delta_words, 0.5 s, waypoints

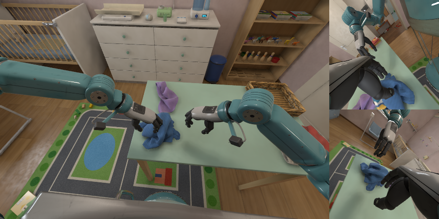R 125 432 245, -1 100 2, -82 -2 57, 43, tips 14 17 124, 22 76 126, 4 74 125. L -66 432 239, 1 100 0, -100 1 -1, 41, tips 15 -18 124, 21 -74 125, 4 -74 125. Base. Camera 1375, 0 79 61, 100 0 0

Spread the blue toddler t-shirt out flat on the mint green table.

R left 43 down 50 away 28 tipaway 1 cw 32 tipleft 1 close 2t500501500i499500500m500500500 L left 8 down 50 away 1 cw 2 tipright 2 open 1t501500500i500500500m500500500 B500500500
